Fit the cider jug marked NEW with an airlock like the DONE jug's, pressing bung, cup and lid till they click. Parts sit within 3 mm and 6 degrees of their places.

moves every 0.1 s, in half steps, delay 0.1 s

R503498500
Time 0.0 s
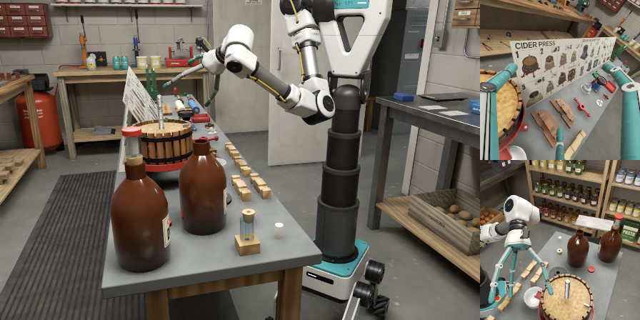C520 R453546590437551558569503572175t500404700i583548700m417548700e565564572

R509494489505498504500t500506500i495497500m505497500e500508516
R519488472513492509500t500512500i490494500m510494500e502520541
R532482451524488515500t500512500i490494500m510494500e499536571
R544478435533484520500t500511500i491495500m509495500e485544593
R550476424539482526500t500511500i490495500m510495500e472546603
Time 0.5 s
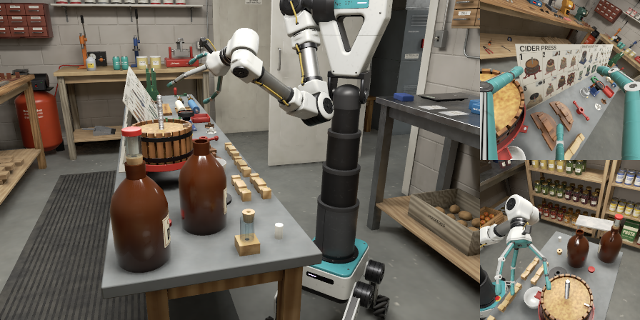C520 R455544586432544559566501575154t500416700i573542700m427542700e566567577

R552476418542480528500t500511500i490495500m510495500e474536591
R554476417542480528500t500511500i491495500m509495500e484526573
R554474417542480528500t500511500i491494500m509494500
R552474415542480528500t500511500i491494500m509494500
R551474417543480530500t500511500i490494500m510494500
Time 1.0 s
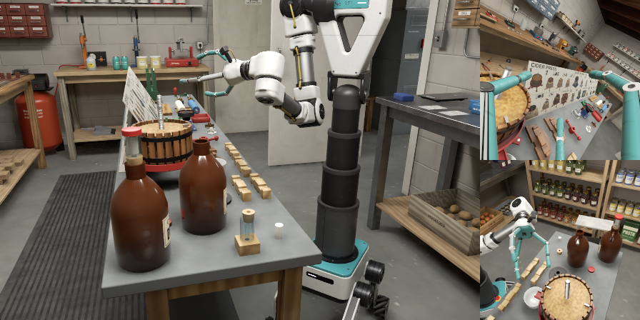C520 R464538570420514558557491582120t500435700i558533700m442533700e562573593

R548474417543480530500t500511500i490495500m510495500
R547474419545482531500t500511500i490494500m510494500
R544476422542482531500t500511500i490494500m510494500
R543476423542482531500t500512500i490494500m510494500
R541476425542482531500t500512500i490494500m510494500
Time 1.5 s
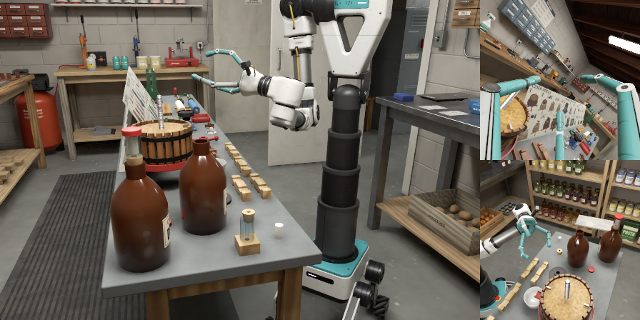C520 R472531554413482547550478584084t500453700i542524700m458524700e560575600

R541474425542482531500t500511500i489494500m510494500
R540474426543482532500t500503499i496498499m504498499
R537476426542484534500t500509498i488493498m512493498
R536476428542484534500t500502500i498499500m503499500
R536476428541484535500t500506499i493496499m507496499
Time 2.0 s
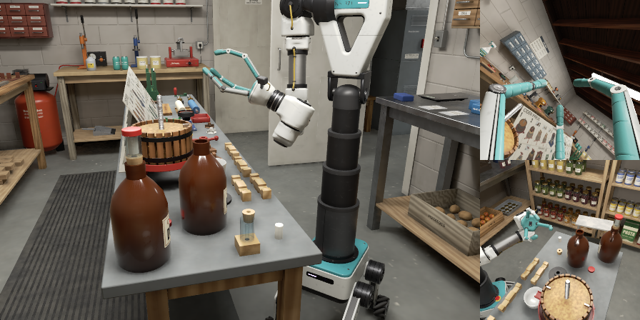C520 R479525538416454528547465581052t500467698i528516699m472516699e553576605

R535474429541484535500t500497501i503502501m497502501
R532474430541484535500
R529474433541484535500t500497501e442498527
R529476433541484535500
R528476434540484537500
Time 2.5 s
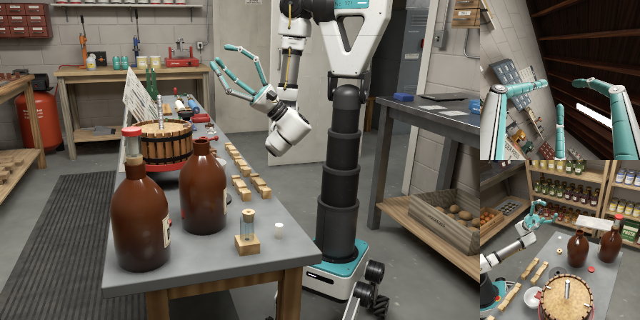C520 R486519523428431505548455575055t500466699i529517699m471517699e542576609

R527476436540484537500
R524476439540484537500
R521476439540484537500
R521476442538484538500
R520476440538486538500
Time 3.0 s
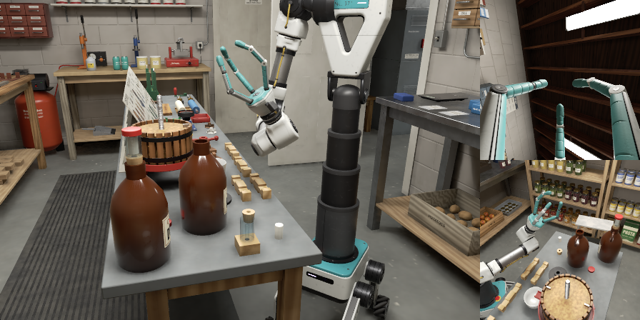C520 R491514509447418478552448568056t500466699i529517699m470517699e529574614

R517478443538486538500e414470532
R516478445538486538500e413466533
R515478446540484540500e409460532
R513478448540484540500
R512480450540484540500
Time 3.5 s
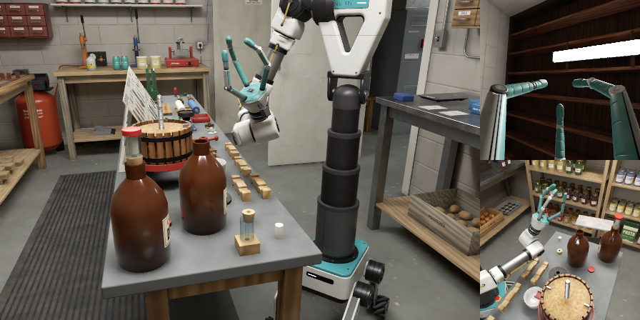C520 R496509497471416454559446560056t500466699i530517699m470517699e513569619

R511482454538486538500
R510484455538486538500
R508484457538486538500
R507484461540486540500
R507486464541486538500
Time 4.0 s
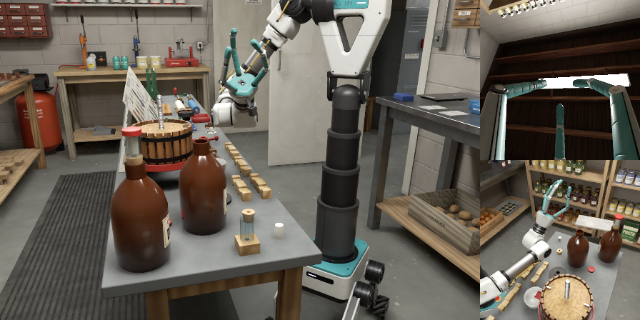C520 R499507486497426433567449553056t500466699i529517699m470517699e494558624

R505488467541488538500e395390523
R505490470542488537500
R504490474542488537500e402370518
R503492479544490535500e408364518
R502494483545492534500e415356516
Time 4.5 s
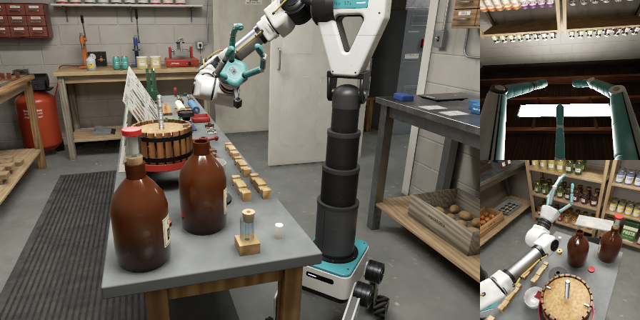C520 R501507479519449416575453546056t500466699i530517699m470517699e475539627

R501496487546494532500e423350515
R501496493546496532500e434346515
R501498498546500529500e446346514
R502498504546502526500
R505498507544504525500
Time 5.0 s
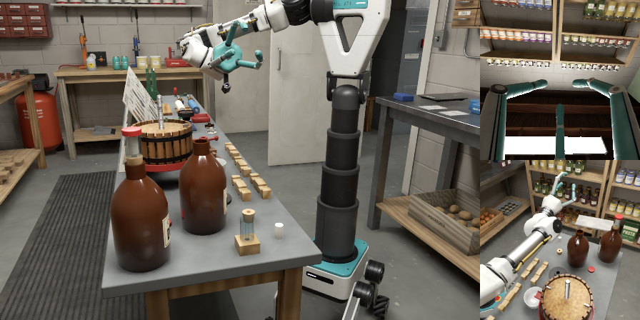C520 R502509476529480406583458535056t500466699i530517699m470517699e461512629

R505498510543506521500
R506498511541508520500
R505498512541510520500
R507496514541512520500e494368498
R508496518545516521500
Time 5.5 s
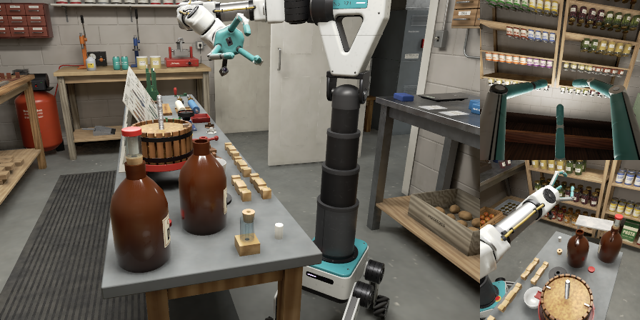C520 R502511477526509404590462520056t500466699i530517699m470517699e456488630

R513496522547518522500
R519496524548520521500
R523496525548522521500e506426468
R523494525547524519500e507430458
R520492525545524518500
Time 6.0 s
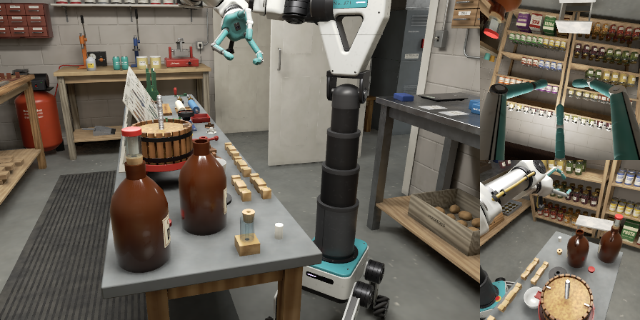C520 R502512481510540409596471498056t500466699i529517699m470517699e456470626

R517490523539522516500
R514492517531518513500
R511494512
hold
hold
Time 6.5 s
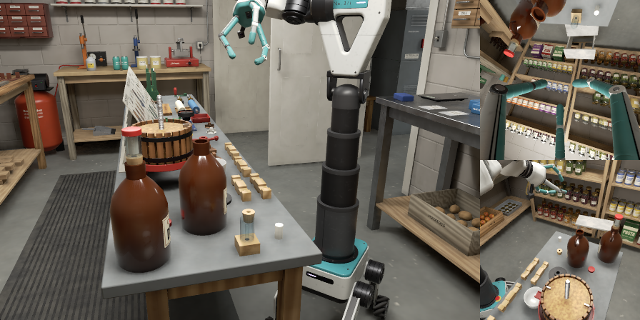C520 R503513486495559420597483481056t500466699i529517699m470517699e458458617

hold
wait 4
R507496501
hold
hold
hold
